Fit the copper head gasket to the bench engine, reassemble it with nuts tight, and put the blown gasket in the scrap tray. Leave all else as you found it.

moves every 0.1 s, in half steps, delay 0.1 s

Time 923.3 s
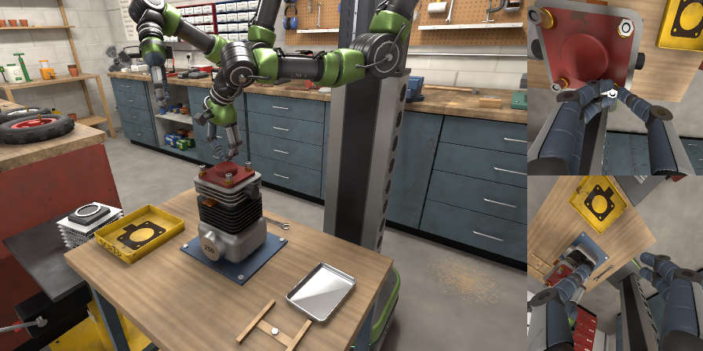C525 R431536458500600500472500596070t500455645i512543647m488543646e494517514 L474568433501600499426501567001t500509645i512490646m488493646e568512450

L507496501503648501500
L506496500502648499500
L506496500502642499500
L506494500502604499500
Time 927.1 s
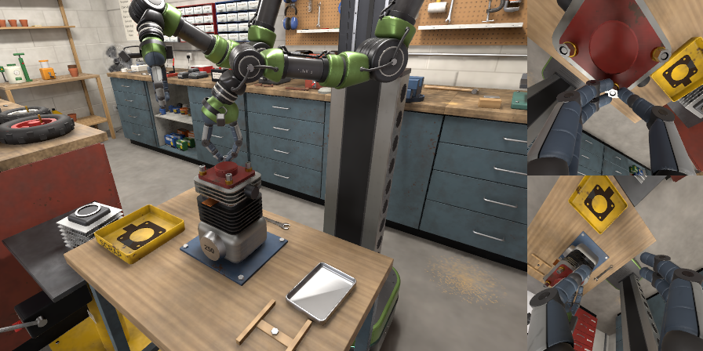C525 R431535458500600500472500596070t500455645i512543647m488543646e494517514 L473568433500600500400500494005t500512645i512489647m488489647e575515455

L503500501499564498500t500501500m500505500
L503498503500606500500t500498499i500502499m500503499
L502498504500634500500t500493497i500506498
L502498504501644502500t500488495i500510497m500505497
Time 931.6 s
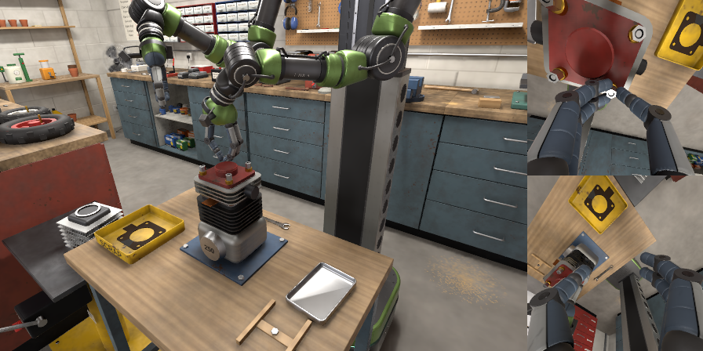C525 R431536458500600500472500596070t500455645i512543647m488543646e494517514 L473568433500600500410500543003t500508645i512488647m488487647e572513451

L503498501500564500500t500488493i500512495m500514494
L503498501500566500500t500489495i500510496m500512495
L503498501500564500500t500488494i500511495m500512495
L503498501501546502500t500486493i500513494m500513494
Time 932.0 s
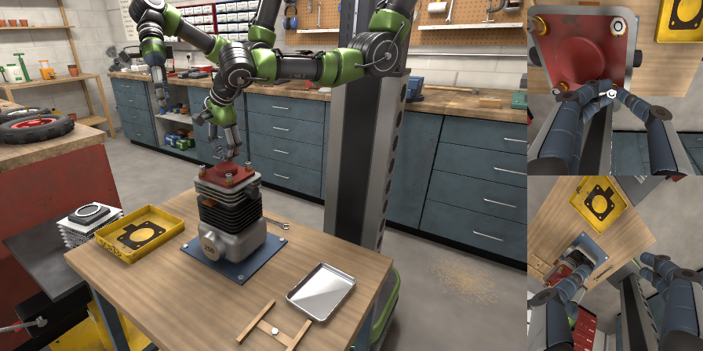C525 R431536458500600500472500596070t500455645i512543647m488543646e494517514 L473569433501600500428501570002t500508644i512488647m488490647e568511449

L502498499501526502500t500484492i500516494m500514494
Lt500484491i500517493m500514493
hold
hold
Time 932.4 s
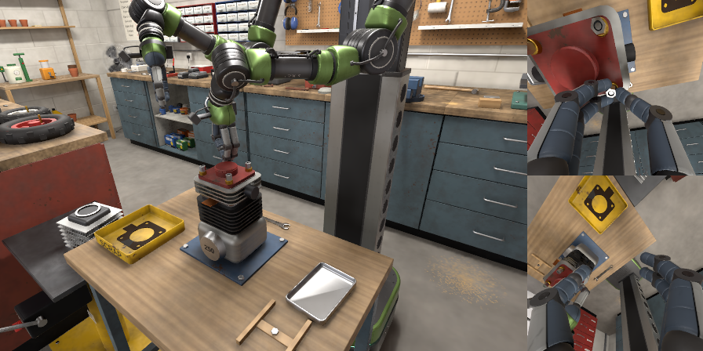C525 R431536458500600500472500596070t500455645i512543647m488543646e494517514 L474569434501600500444500583002t500508644i512487647m488491647e565510448

L501498497501482502500t500488494i500513495m500510495
L498498496501466502500t500496498i500505498m500504498
L498498496501466502500t500501500i500499500m500499500
Lt500502500i500497500m500498500
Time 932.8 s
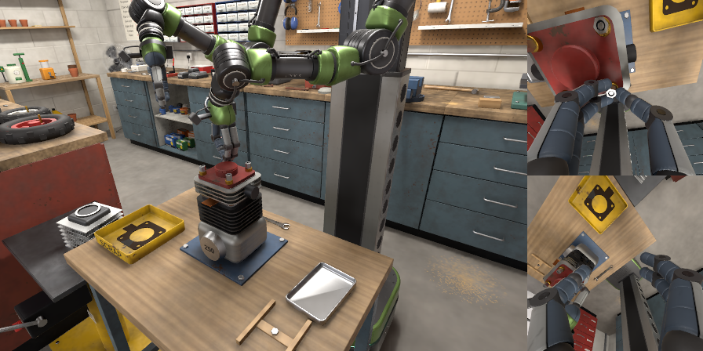C525 R431536458500600500472500596070t500455645i512543647m488543646e494517514 L474569434501600500438500579002t500508644i512487647m488491647e566510448

L501498497t500503500i500496500m500497500
Lt500504500i500495500m500496500
Lt500507501i500494500m500493500
Lt500506501i500496500
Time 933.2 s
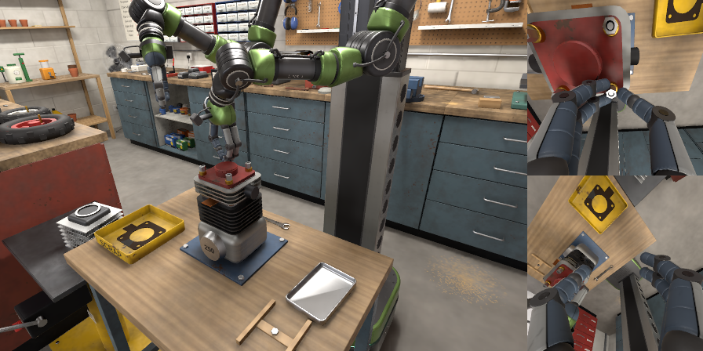C525 R431536458500600500472500596070t500455645i512543647m488543646e494517514 L473569434500600500431500573009t500512644i512484647m488488647e567511449

Lt500505501
hold
hold
hold
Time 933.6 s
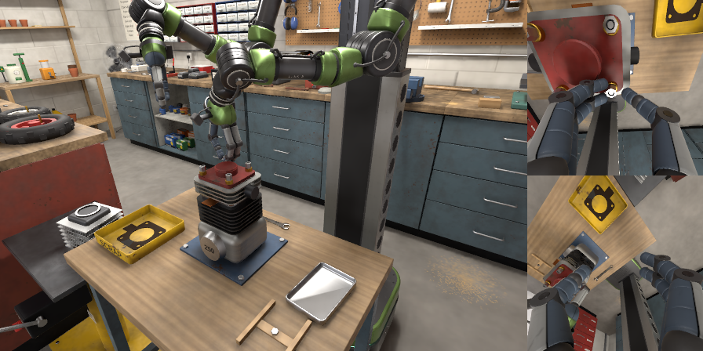C525 R431535458500600500472500596070t500455645i512543647m488543646e494517514 L473568434500600500431500573019t500518645i512482646m488482647e567511449

hold
hold
hold
hold
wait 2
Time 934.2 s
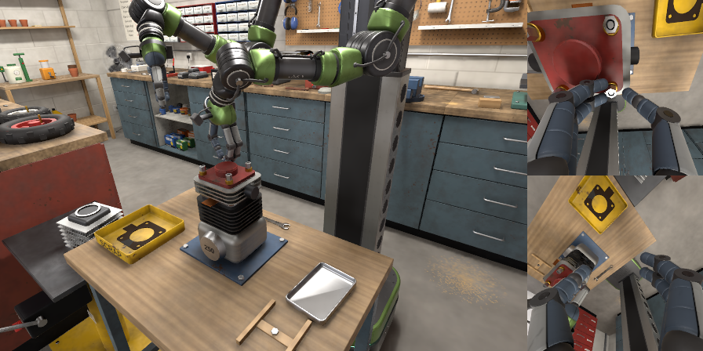C525 R431535458500600500472500596070t500455645i512543647m488543646e494517514 L473569434500600500431500573019t500519646i512482646m488482647e567511449

hold
hold
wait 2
L501498497498496501500t500499500i500500501m500501500
L501498497498480501500t500495500i500504500m500505500
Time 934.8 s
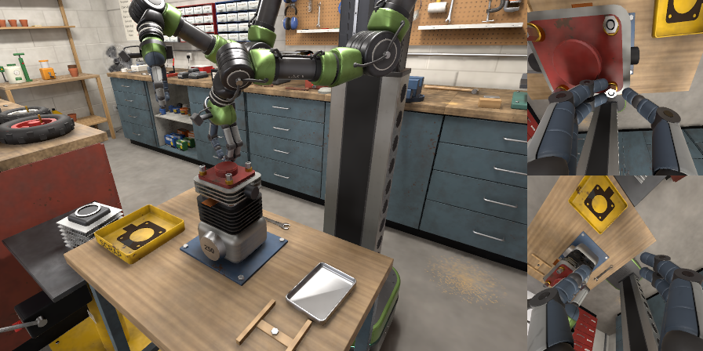C525 R431535458500600500472500596070t500455645i512543647m488543646e494517514 L473569434500600500431500573019t500519646i512482646m488482647e567511449

L501498497498466501500i500504500
L501498497500468500500t500495500i500505500m500505500
L502498499500480500500t500495500i500504500m500506500
Lt500495500i500505500m500506500
